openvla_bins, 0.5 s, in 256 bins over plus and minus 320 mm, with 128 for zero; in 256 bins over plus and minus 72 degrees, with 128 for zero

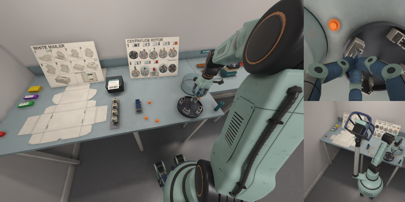R 302 -46 670, 2 59 81, -62 64 -46, 2, tips 0 -9 148, 7 6 147, -7 6 147. Base. Head -17 53. Camera 1477, 0 -60 -80

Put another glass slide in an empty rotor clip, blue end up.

128 128 128 128 128 128 32 128 125 128 130 129 128 126 129 128 128 128 128 128 128
